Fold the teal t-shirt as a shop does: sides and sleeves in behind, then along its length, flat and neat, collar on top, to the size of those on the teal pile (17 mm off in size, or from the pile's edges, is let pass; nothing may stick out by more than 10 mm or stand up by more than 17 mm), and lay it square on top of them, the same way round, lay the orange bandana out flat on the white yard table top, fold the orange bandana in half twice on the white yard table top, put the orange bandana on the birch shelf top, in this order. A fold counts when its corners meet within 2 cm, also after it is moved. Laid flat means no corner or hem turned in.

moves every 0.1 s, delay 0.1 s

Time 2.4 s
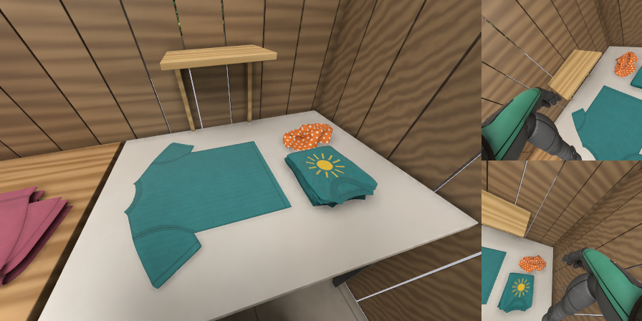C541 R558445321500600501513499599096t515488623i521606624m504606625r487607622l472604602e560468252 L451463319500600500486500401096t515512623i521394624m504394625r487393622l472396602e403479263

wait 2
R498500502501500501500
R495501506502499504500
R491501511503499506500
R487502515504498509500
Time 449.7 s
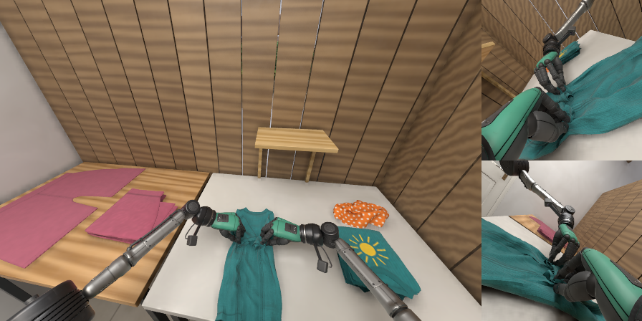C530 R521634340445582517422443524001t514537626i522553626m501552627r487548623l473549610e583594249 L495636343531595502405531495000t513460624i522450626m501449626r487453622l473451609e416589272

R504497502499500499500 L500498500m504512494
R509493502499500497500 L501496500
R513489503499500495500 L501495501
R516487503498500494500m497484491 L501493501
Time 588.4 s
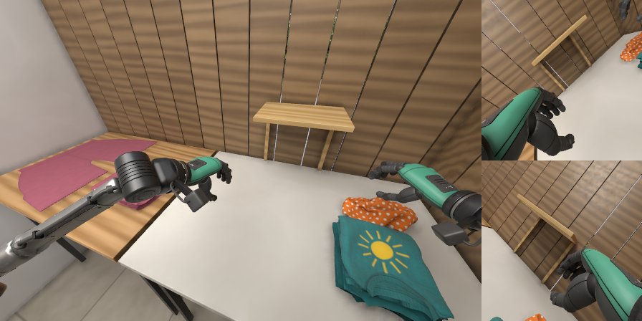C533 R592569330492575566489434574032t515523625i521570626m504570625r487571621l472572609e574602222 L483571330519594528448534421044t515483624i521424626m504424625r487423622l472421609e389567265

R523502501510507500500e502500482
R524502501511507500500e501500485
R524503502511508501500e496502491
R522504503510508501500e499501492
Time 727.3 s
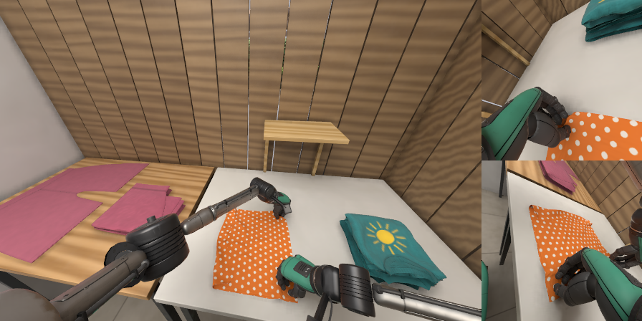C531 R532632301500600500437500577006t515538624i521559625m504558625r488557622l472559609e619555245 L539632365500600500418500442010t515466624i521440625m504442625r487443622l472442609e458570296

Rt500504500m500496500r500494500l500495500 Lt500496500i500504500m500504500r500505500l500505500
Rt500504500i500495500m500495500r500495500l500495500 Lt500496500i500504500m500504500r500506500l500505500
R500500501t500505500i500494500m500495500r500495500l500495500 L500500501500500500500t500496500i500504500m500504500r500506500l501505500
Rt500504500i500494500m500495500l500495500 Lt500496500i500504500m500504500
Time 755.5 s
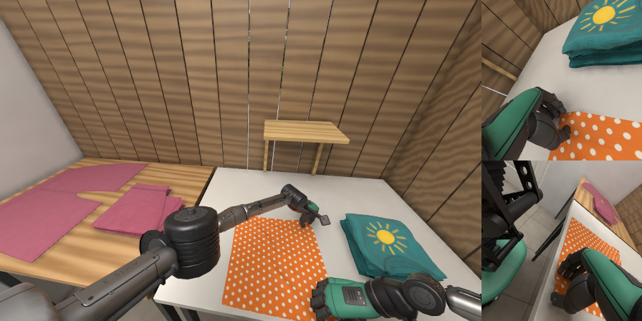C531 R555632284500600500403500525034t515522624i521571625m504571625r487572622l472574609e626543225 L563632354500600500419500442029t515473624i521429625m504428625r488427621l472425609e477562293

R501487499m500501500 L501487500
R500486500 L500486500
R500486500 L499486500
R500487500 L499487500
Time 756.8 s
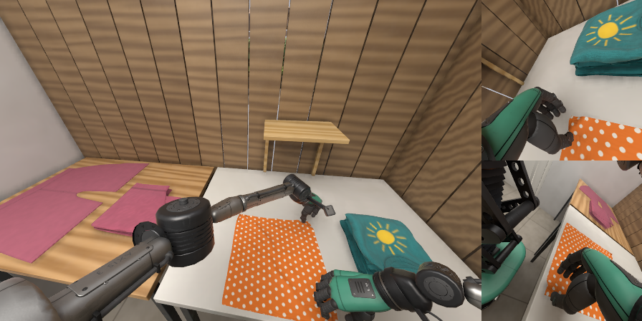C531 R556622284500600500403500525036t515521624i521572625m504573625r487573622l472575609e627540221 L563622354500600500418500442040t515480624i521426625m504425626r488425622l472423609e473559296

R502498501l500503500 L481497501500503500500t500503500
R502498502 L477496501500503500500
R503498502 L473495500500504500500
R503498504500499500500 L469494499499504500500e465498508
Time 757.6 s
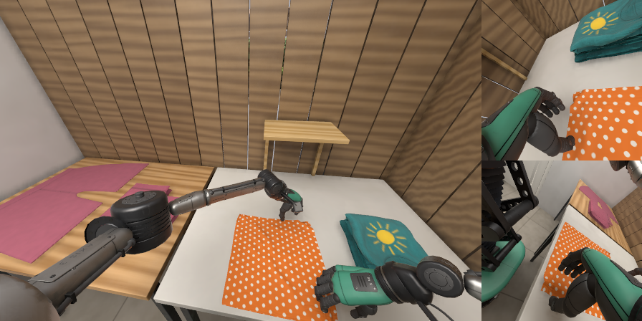C531 R558621286500600500403500524050t515515624i521579625m504580625r487580622l472582609e627540221 L543619354500600500413500450050t515486624i521421625m504420626r488420621l472418609e448560302

R502498511500499500500 L467495490500506500500
R501498514 L470495488499506501500
R502498518e498500516 L473496488499506501500
R502498522 L477498486499507500500
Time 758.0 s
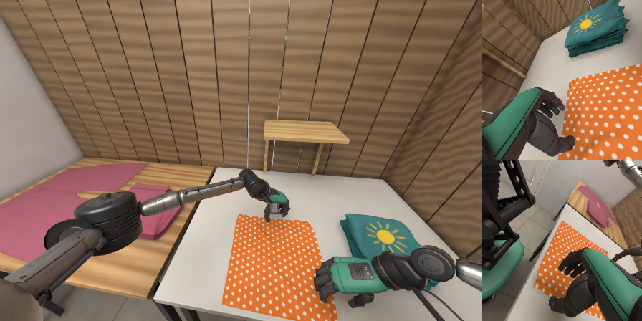C531 R559620291500600500403500523050t515515624i521579625m504580625r487580622l472582609e627541225 L529616350500600500409500458050t515486624i521421625m504420626r488420621l472418609e433560301

R502498526500499500500 L480499484499507500500
R501498529 L482500480499506500500
R501498532 L482500476500506500500
R501498534 L482500471500506500500
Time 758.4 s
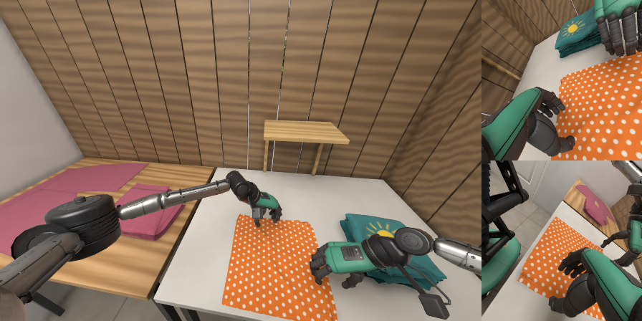C531 R560619301500600500403500522050t515515624i521579625m504580625r487580622l472582609e625542233 L520616344500600500406500466050t515486624i521421625m504420626r488420621l472418609e423560298

R500498535 L482500467499506500500e475497491
R500498535500499500500e490502528 L484500464499506500500
R499498534 L485500464499506500500
R499499533 L487499464499506500500
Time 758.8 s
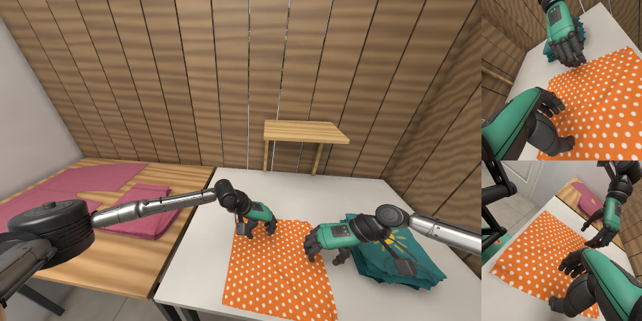C531 R560618315499600500402500522050t515515624i521579625m504580625r487580622l472582609e622544244 L513616331500600500403500474050t515486624i521421625m504420626r488420621l472418609e412559294

R498500531 L488500466499506501500
R498499529501499499500 L490499469500506501500
R497500526 L493500472500507500500
R495500523 L496500475499507500500
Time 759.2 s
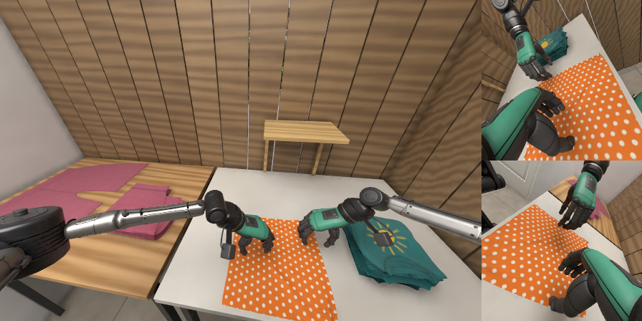C531 R559618328500600500402500521050t515515624i521579625m504580625r487580622l472582609e616546254 L509616317500600500402500482050t515486624i521421625m504420626r488420621l472418609e405559289

R493501521 L499501478499506500500
R490502521 L501502479500506500500
R488503521e484502520 L503504479500506500500
R485503520500499500500e482502520 L506505479500506500500
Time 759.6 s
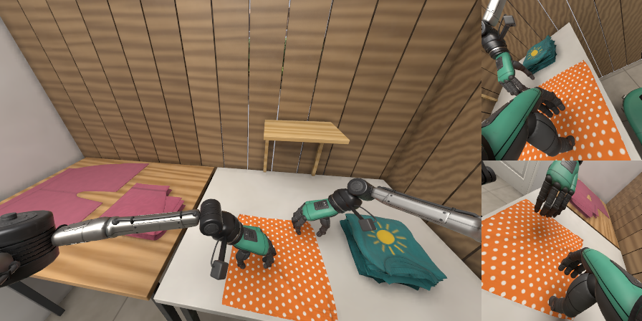C531 R556618337500600500402500520050t515515624i521579625m504580625r487580622l472582609e611548262 L508616308500600500400500491050t515486624i521421625m504420626r488420621l472418609e402559287

R484504520e481503520 L508506480499506500500
R481505519 L510506481499506500500
R480506519 L511507482500506500500
R479505518 L513507483500506500500
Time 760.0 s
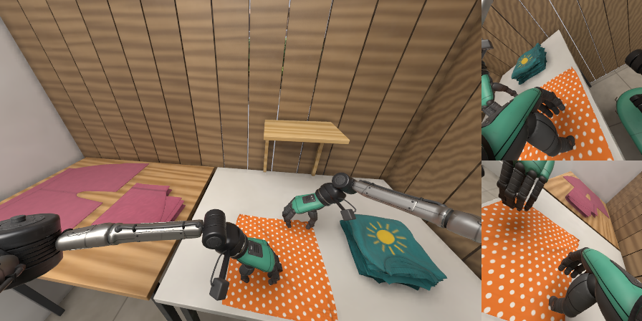C531 R550620345500600499402500519050t515515624i521579625m504580625r487580622l472582609e603549270 L511619300500600500400500500050t515486624i521421625m504420626r488420621l472418609e404561288

R480506516501499500500 L514508485500506500500e513504506
R481506514 L514507487500505500500
R482505512 L514506489500504500500
R483505510 L513506490500504500500
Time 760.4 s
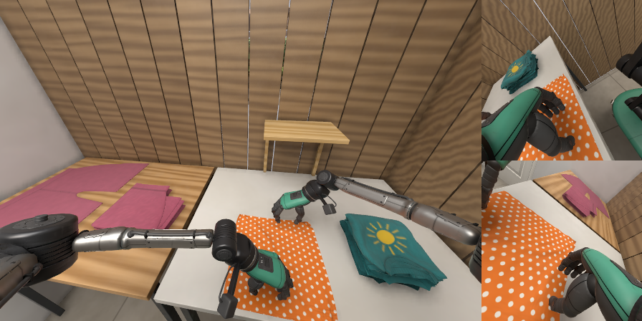C531 R542623352500600500402500519050t515515624i521579625m504580625r487580622l472582609e594552276 L516622294500600500400500508050t515486624i521421625m504420626r488420621l472418609e409564290

R485504509 L512506492500503500500
R487503507 L511505494500503499500
R489503506 L509504495500502500500
R490502504 L508503496500502500500
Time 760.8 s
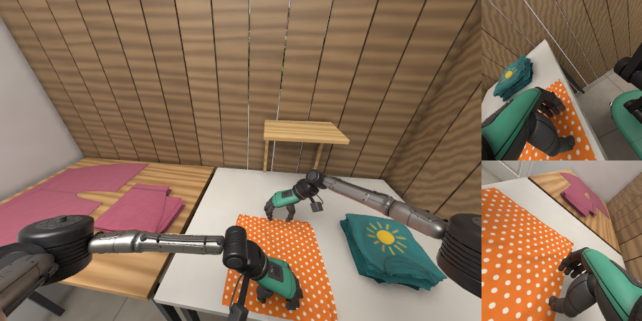C531 R535625356500600500402500518050t515515624i521579625m504580625r487580622l472582609e587553280 L521625290500600500401500512050t515486624i521421625m504420626r488420621l472418609e414566291

R493502503 L506502497
R496501502
L501500499
hold
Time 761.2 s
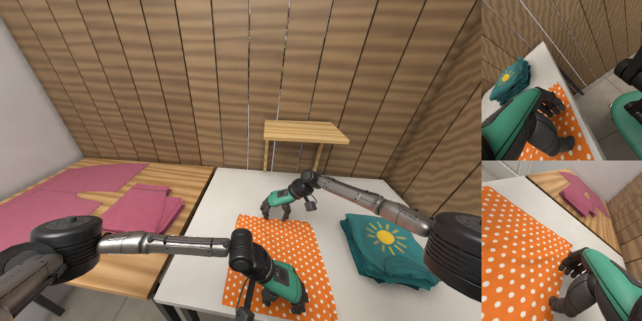C531 R532626357500600500402500519050t515515624i521579625m504580625r487580622l472582609e584554281 L524626289499600500401500514050t515486624i521421625m504420626r488420621l472418609e417567292

hold
R500501499 L500501500
R500503500 L500503501
R499506500 L501506501
R499507501 L501508501
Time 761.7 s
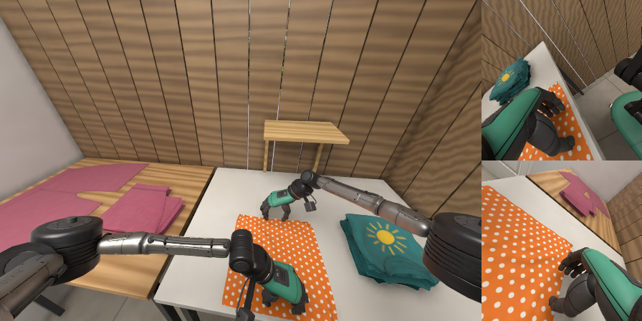C531 R532626357500600500402500519050t515515624i521579625m504580625r487580622l472582609e583555281 L524626289500600500401500514050t515486624i521421625m504420626r488420621l472418609e417568292

R499508501 L501509501
R500508501 L501509501
R499509500 L501508500
R499509500 L501508500
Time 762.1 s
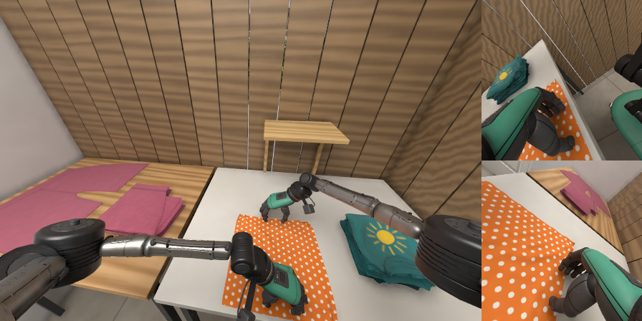C531 R532629358500600500402500518050t515515624i521579625m504580625r487580622l472582609e581556282 L524630290500600500401500514050t515486624i521421625m504420626r488420621l472418609e418569292

R499507500 L501506500
R500504501 L501505501
hold
R500503500
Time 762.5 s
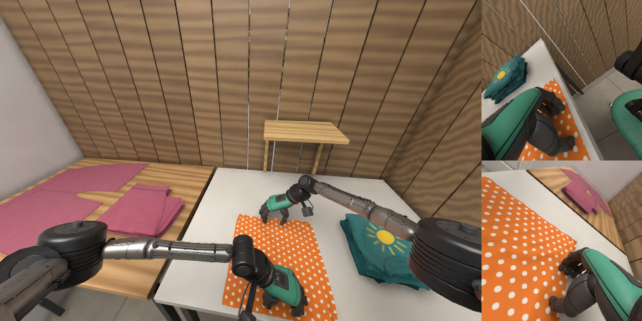C531 R532632358500600500402500519050t515514624i521579625m504579625r487580622l472582609e580558282 L525632290500600500401500514050t515486624i521421625m504421625r488420621l472418609e419570291

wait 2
Rm500501501
Rt500506501i500495501m500496501r500495500l500495500 Lt500494500i500505500m500505500r500505500l500505500
Rt500506500
Ri500495500m500495500r500495500l500495500 Lr500505500l500505500
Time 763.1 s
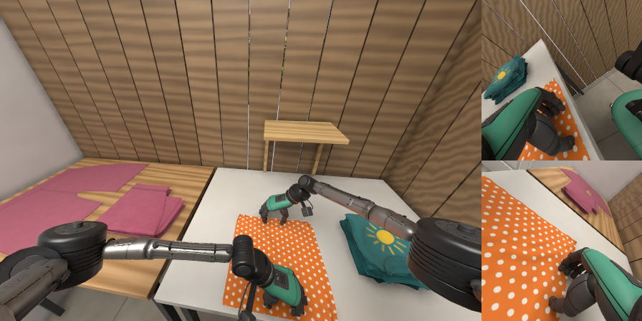C531 R532632358500600500402500519047t515515625i521577626m504577625r487578622l472579609e580558282 L525632290500600500401500514045t515484624i521423625m504423625r488423622l472421609e419570291

Rt500505500i500494500m500495500r500494500l500495500 Lt500495500i500505500m500505500r500505500l500505500
Rt500504500i500493500m500495500r500494500l500495500 Li500505500m500505500r500505500l500505500
Rm500495500r500494500l500495500 Lt500496500i500505500m500505500r500505500l500505500
Rt500505500i500493500m500495500r500494500l500495500 Lt500495500i500505500m500505500r500505500l500505500
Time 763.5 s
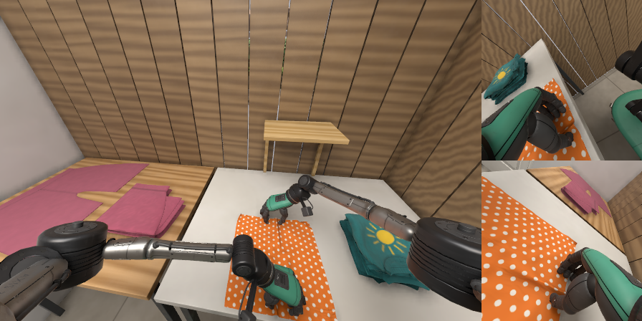C531 R531632358500600500402500519036t515520625i521571626m504571625r487570622l472573609e580558282 L525632290500600500401500514035t515479625i521428625m504430625r488429622l472427609e419570292

Rt500505500i500493499m500495500r500494500l500495500 Lt500495500i500505500m500505500r500505500l500505500
Rt500505500i500493499m500495500r500494500l500495500 Lt500495500i500505500m500505500r500505500l500505500
Rt500505500i500494500m500495500r500494500l500495500 Lt500495500i500505500m500505500r500505500l501505500
Rt500505500i500496500m500495500r500494500l500495500 Lt500494500i500505500m500505500r500505500l501505500
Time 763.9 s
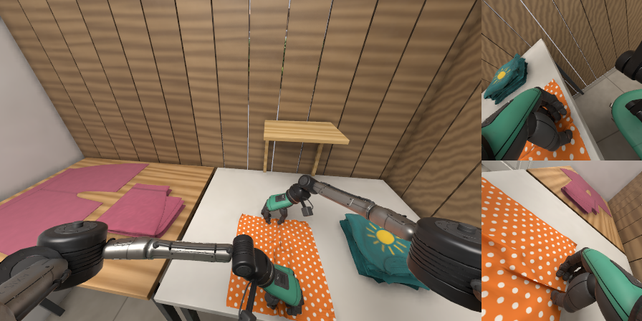C531 R532632358500600500402500519025t515524625i521563625m504565625r487563622l472567609e579558282 L525632290500600500401500514025t515474625i521433625m504436625r488435622l472433609e419570292

Rt500506500i500495500m500495500r500494500l500495500 Lt500494500i500505500m500505500r500505500l500505500
Rt500507500i500494500m500495500r500494500l501495500 Lt500494500i500505500m500505500r500505500l500505500
Rt500507500m500495500r500494500l501495500 Lt500494500i500505500m500505500r500505500l500505500
Rt500507499i500495500m500495500r500494500l500495500 Lt501494500i500505500m500505500r500505500l500505500
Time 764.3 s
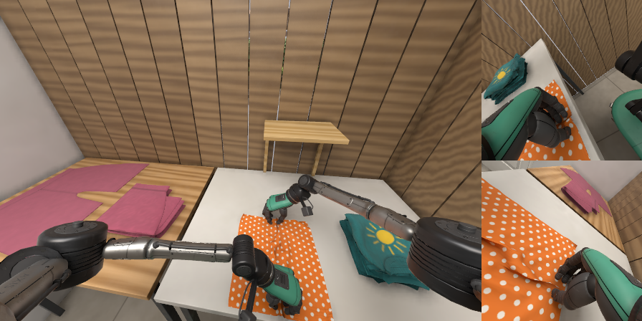C531 R532632358500600500402500519014t515529625i521557626m504559625r487555622l472560609e580558282 L525632290500600500401500514013t514468625i521439625m504442625r488441622l472440609e419570292

Rt500508499i500494500m500495500r500494499l500495500 Lt501493499i500505500m500505500r500505500l500505500
Rt500508500i500494500m500495500r500494499l500495500 L499503501500501500500t501493499i500506500m500505500r500505500l500505500
Rt500506500i500493499m500495500l500495500 Lt500493500i500506500m500505500r500505500l500505500
Rt500503500m500495500l500495500 Lt500495500i500506500m500505500r500505500l500505500
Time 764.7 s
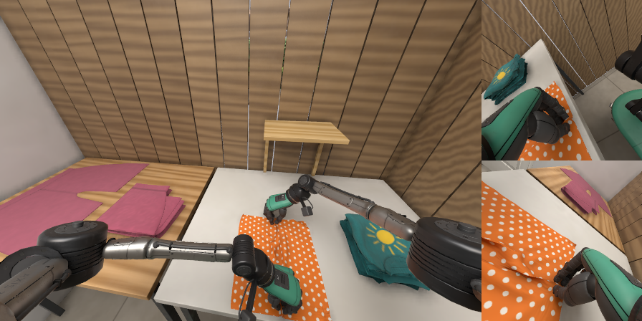C531 R532632358500600500402500519002t515535625i521551626m504553626r487548621l472554609e579558282 L525632290500600500401500515001t515462625i521445626m504448626r488447622l472446609e419570292

Rt500501499m500494500l500496500 Lt500493500i500507499m500506500r500505500l500504500
Rt501512497i499494498m500498499 Lt500496499m500503499
Rt503527489i498487494m501495496 Lt502480493i499511496m501506497
Rt505539481i497480490m501492494 Lt504464484i498519492m501510494
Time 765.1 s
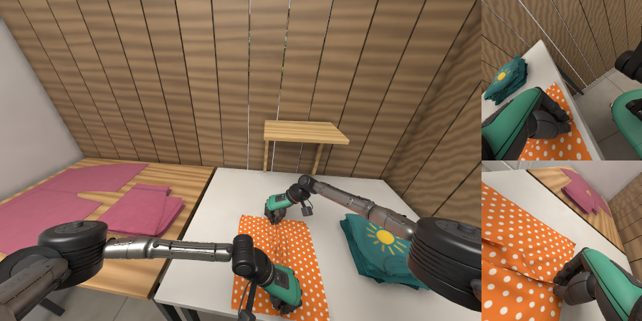C531 R532632358500600500402500519000t514535625i522550626m504550626r487547621l472549609e580558282 L525632290500600500401500515000t515463626i521447626m504450626r487453622l472451609e419570292

Rt506541478i497478489m501490494 Lt506454476i497525488m501513493
R500503500i496478489
hold
Li496524488
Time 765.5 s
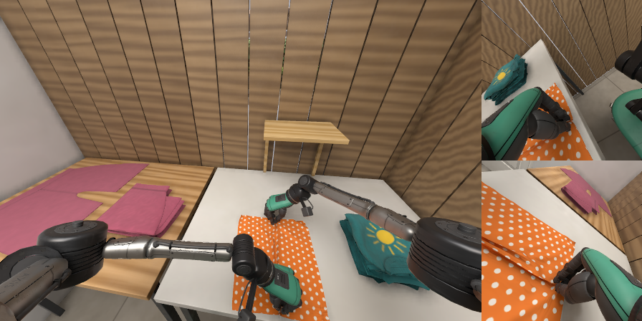C531 R532632358500600500402500519000t512540624i522549625m504551625r487547621l472549609e580558282 L525632290500600500401500515000t516461626i522447626m507450626r488453622l472451609e419570292

hold
hold
hold
hold
L498503500
hold
R500502500
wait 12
R500499500e501496502 L498501500
R500496500 L498498500
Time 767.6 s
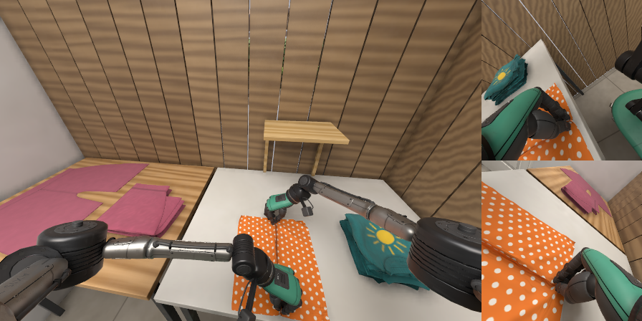C531 R532632358500600500402500519000t512540624i522549625m504551625r487547621l472549609e580558282 L525632290500600500401500515000t516461626i523447627m507450626r488453622l472451609e418570292

R500492500 L499493500
R500489500 L500489500
R500488500 L500488499
R500488500 L500489499
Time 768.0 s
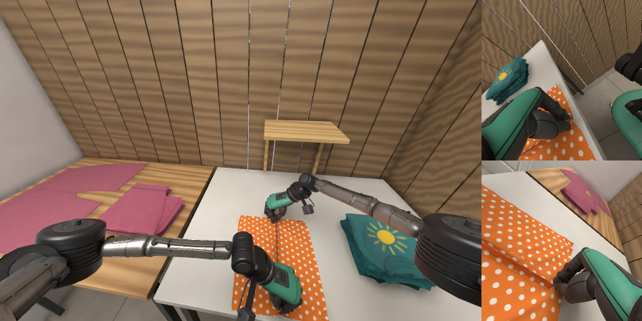C531 R532629358500600500402500519000t512541624i522549625m504552626r487547621l472549609e581555282 L525629290500600500401500515000t516461626i523447627m507450627r487453622l472451609e418569292

R500490500 L500490500
R500492500 L500492500
L500495500
R500498500
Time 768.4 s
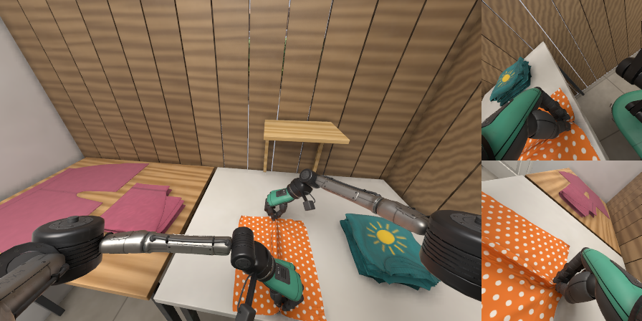C531 R532625358500600500402500519000t512541624i522549625m504552626r487547621l472549609e583554282 L525625290500600500401500515000t516461626i523447627m507450627r487453622l472451609e418567292

hold
hold
R500497500 L500497499
R501494500 L500494499
R501489499 L500490499
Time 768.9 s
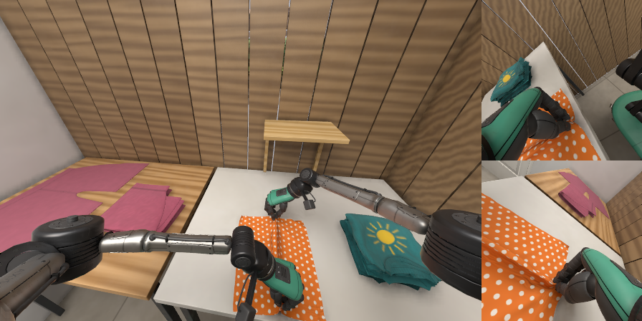C531 R532625358500600500402500519000t512541624i522549625m504552626r487547621l472549609e583553282 L525624290500600500401500515000t516461626i523447627m507450627r487453622l472451609e418567292

R501486499 L500487499
R501483498 L500483498
R502481497 L500480498e500490505
R503479497500501500500 L501479497500501500500
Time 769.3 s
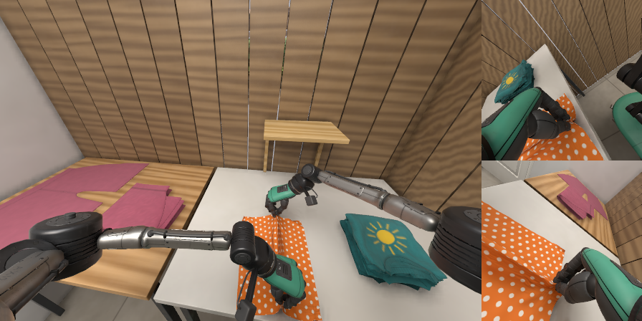C531 R532619357500600500402500519000t512541624i522549625m504552626r487547621l472549609e586551281 L525619290500600500401500515000t516461626i523447627m507450627r487453622l472451609e417565293

R503478497e510486498 L501479496
R503479496 L501479496
R503479495 L501479496
R503480494 L500480495
